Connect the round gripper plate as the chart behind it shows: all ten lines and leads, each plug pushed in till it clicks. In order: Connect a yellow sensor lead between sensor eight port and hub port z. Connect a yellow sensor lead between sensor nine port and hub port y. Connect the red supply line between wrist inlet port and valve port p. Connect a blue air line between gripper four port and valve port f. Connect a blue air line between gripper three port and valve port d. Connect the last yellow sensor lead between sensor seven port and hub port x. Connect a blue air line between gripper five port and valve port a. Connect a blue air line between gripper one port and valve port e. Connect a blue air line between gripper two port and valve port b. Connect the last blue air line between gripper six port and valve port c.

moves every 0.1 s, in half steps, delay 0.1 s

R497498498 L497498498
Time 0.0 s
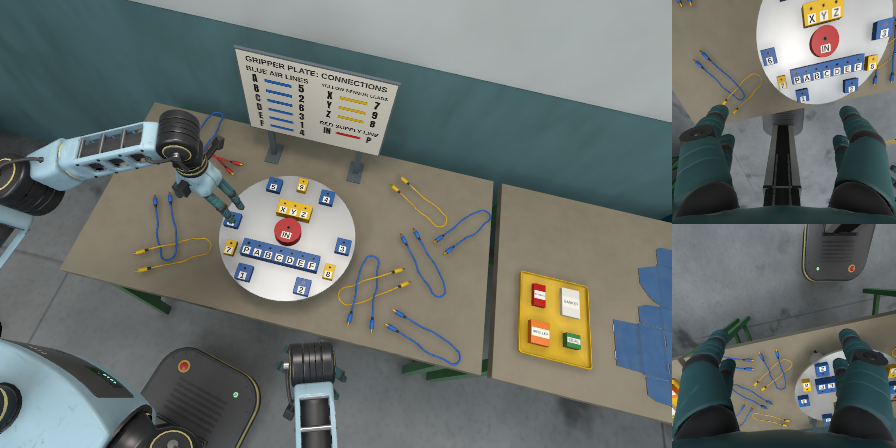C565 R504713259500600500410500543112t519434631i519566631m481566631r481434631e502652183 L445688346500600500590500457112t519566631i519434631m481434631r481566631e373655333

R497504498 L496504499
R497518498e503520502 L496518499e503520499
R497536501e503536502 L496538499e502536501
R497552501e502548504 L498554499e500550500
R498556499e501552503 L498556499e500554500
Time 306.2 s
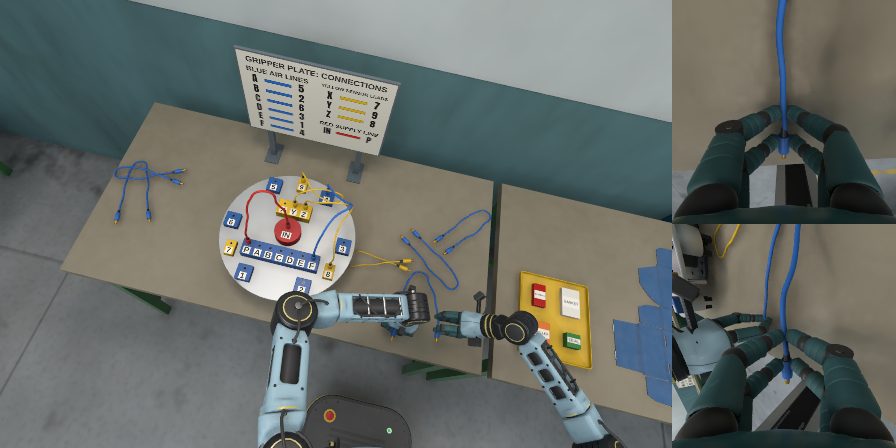C565 R595763295439577516577563488000t518493632i519510631m481515631r481492631e662722217 L566781297500600500595500468001t519509631i519491631m481489631r481512631e493707286

R537360520507492483500e516442540 L494448501503502499500
R539356524508492481500e511442544 L487438505504504498500
R539356524511490481500e505440549 L479420510508506496500
R539356524511490481500 L471404514511508495500
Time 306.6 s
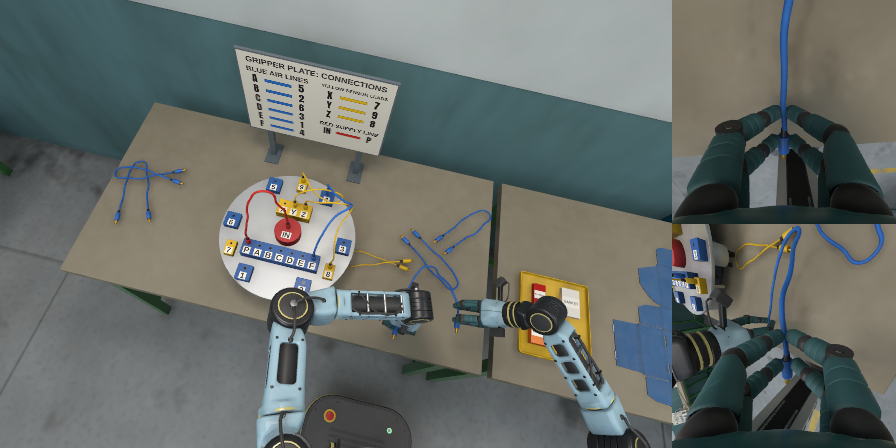C565 R603739299446582518583555495000t518493632i519510631m481515631r481492631e665712224 L565772297501600502594500467001t519508631i519491631m481489631r481512631e489702287

R534362525512488479500 L466384518513510495500
R528372526512486479500t500525485i500465477m500464478 L459368521516512494500e441436501
R519388525512484479500 L457360524519514494500e442434497
R513404523512484479500 L454356525520516492500e436436491
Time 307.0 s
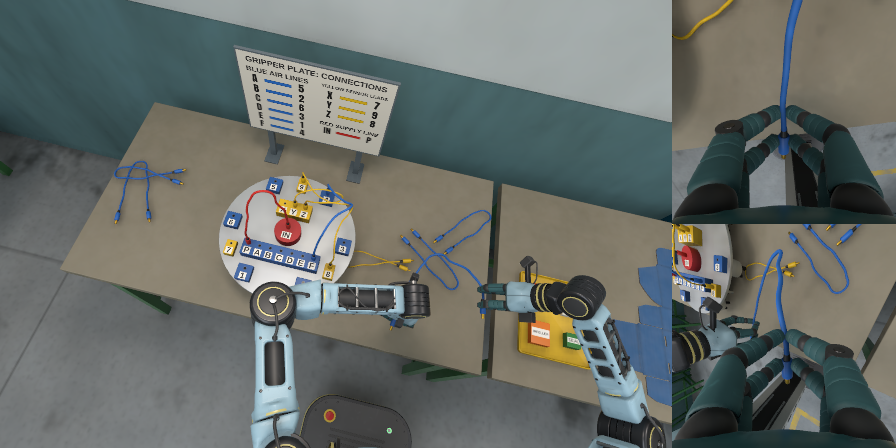C565 R609716304455587520589545505000t518493632i519509631m481515631r481492631e663702233 L560751301506599511592499461001t519508631i519491631m481489631r481512631e479692287

R506416523515484479500e484466530 L456358528522516489500e438440484
R502424526516484477500e475452544 L457358531526518486500e436446481
R495430525517480475500e472450541 L458360537530520484500e436452473
R489436527517478475500e475442536 L460362541532522481500e438460470
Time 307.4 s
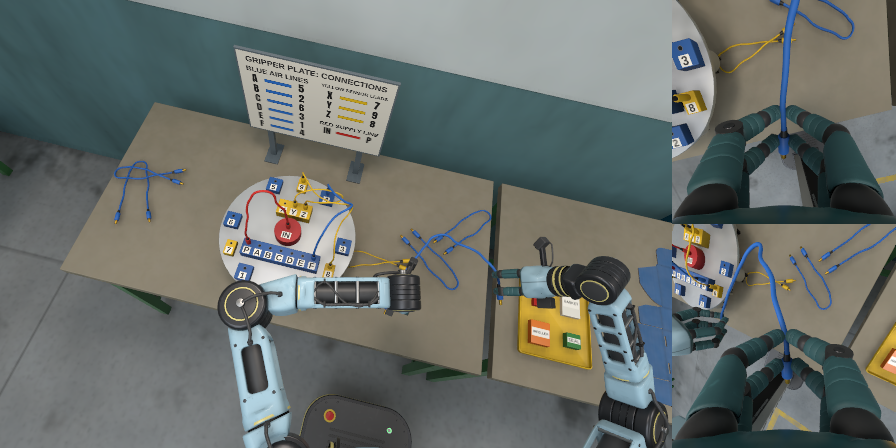C565 R611701309465591523593532517000t518493632i519509631m481515631r481492631e659693241 L552726307515596524587499451001t519508631i519491631m481489631r481512631e467682284

R485446526520478475500e479444527 L464368546536522476500e433472464
R482456526520478475500e480452523 L469376546537522474500e438480463
R483468522519480479500 L475396544534520475500
R482478516516482484500 L482420534528516480500
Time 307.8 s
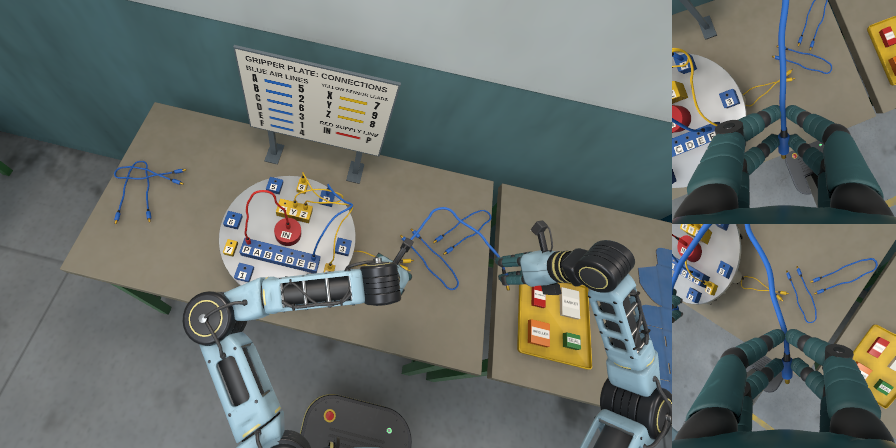C565 R609692314475593529593515533000t518493632i519509631m481515631r481492631e655684245 L547703315533585540580498440001t519508631i519491631m481489631r481512631e456677278

R489488509510488490500 L490454522519510486500
L496478509
hold
hold
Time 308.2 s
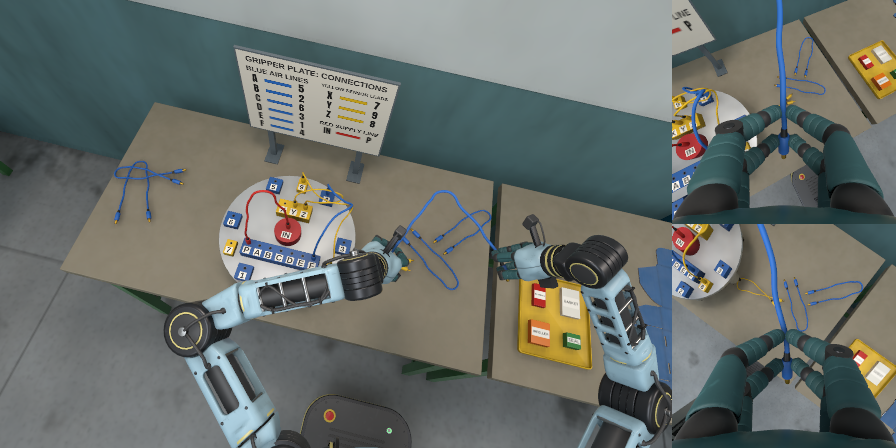C565 R607690316479592532591507540000t518493632i519509631m481515631r481492631e654683246 L545695319542578547576499435001t519508631i519491631m481489631r481512631e453678275

hold
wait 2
L501500496
R502500497 L502500497
L502500497
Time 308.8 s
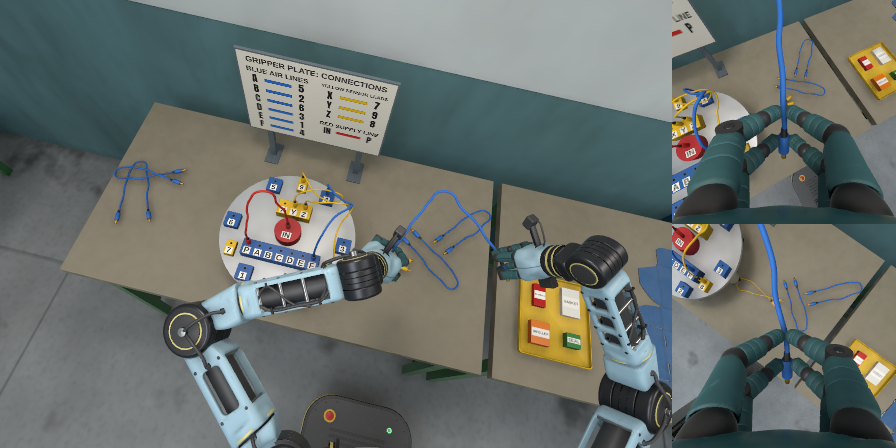C565 R607690316479592532591507540000t518494632i519509631m481515631r481492631e654683246 L545695319542578547576499435001t519508631i519491631m481489631r481512631e453678275

hold
hold
hold
B500503501
B498513503
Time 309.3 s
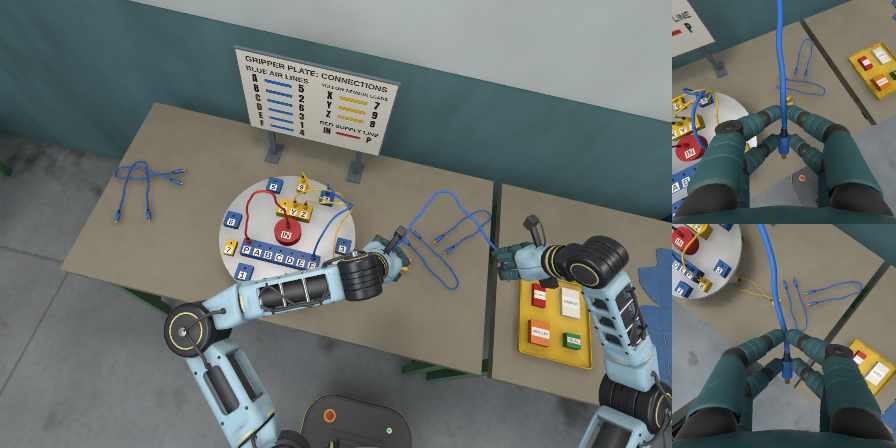C565 R607691316479592532591507540000t518494632i519509631m481515631r481492631e654683246 L546695319541578547576499435001t519508631i519491631m481489631r481512631e452678275

B497526505
B495538508
B494548510
B493554511
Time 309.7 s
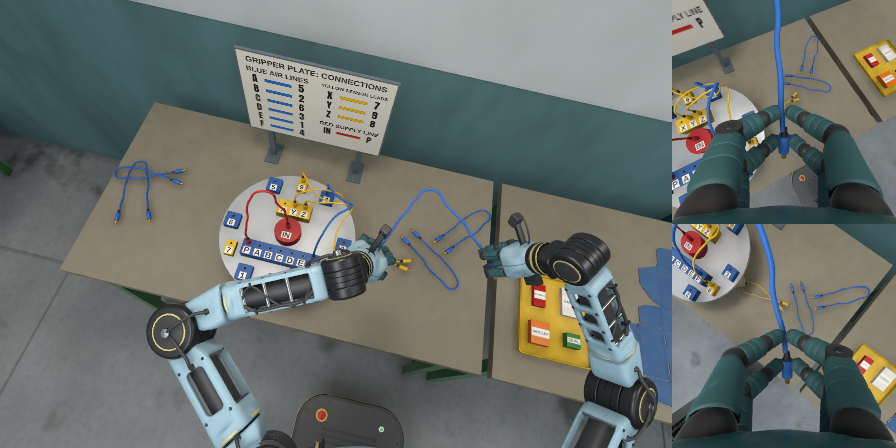C565 R592691318478592532591507542000t518494632i519509631m481515631r481492631e636683250 L531695320540578548577499436001t519508631i519491631m481489631r481512631e434678274

B492556512
B492555512
B494550511
B495542509
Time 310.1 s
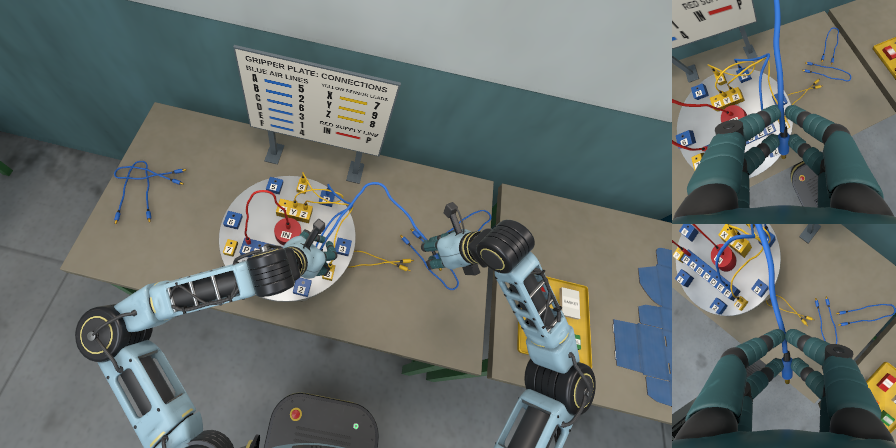C565 R562690322477592531589507545000t518494632i519509631m481515631r481492631e611683255 L500695322539578549579499439001t519508631i519491631m481489631r481512631e408678273

B496531507
B497518504
hold
R511500495
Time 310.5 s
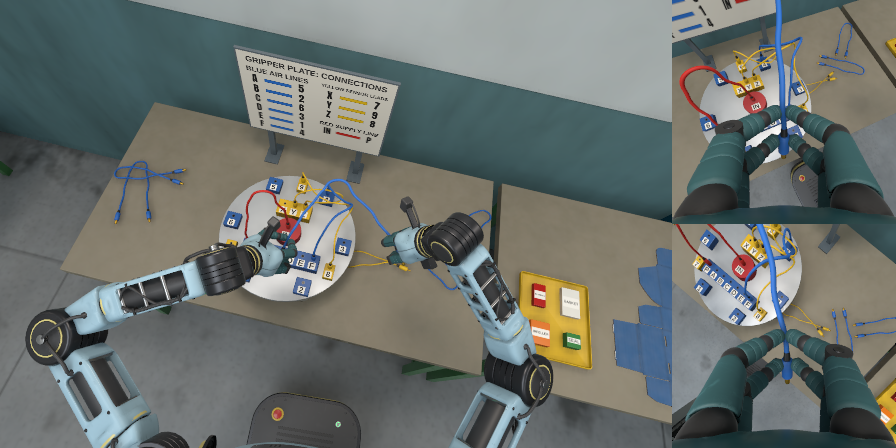C565 R547690323477592531588507546000t518494632i519509631m481515631r481492631e601683256 L486696322538578550580498441001t519508631i519491631m481489631r481512631e398678272

hold
hold
hold
hold
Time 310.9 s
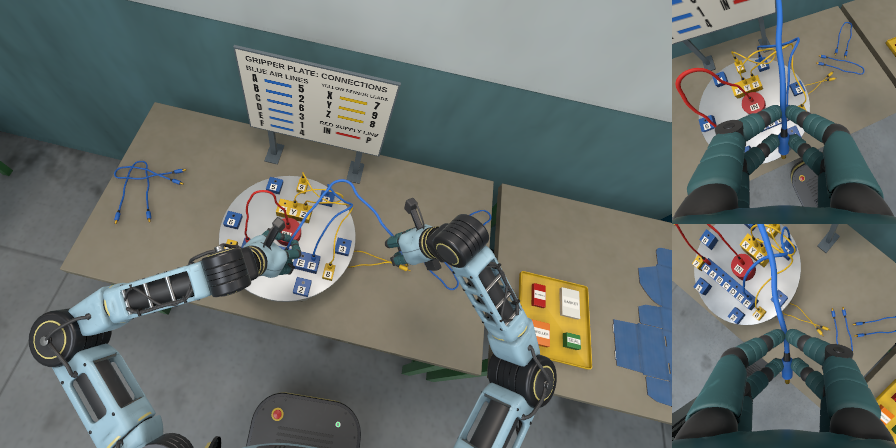C565 R549691323476592531588507546000t518494632i519509631m481515631r481492631e601683257 L488695322538578550580499441001t519508631i519491631m481489631r481512631e398678271

hold
hold
hold
hold
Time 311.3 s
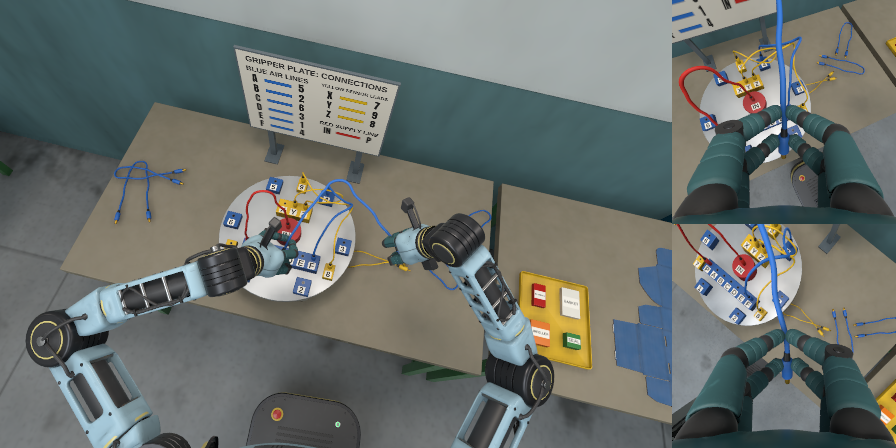C565 R549691323477592531588507546000t518494632i519509631m481515631r481492631e601683257 L487695322538578550580499441001t519508631i519491631m481489631r481512631e398678271

hold
R498500499502498501500 L497500498501502498500
R499510509512492508500 L489502502506508495500
R500524522524486514500 L480508508513516487500
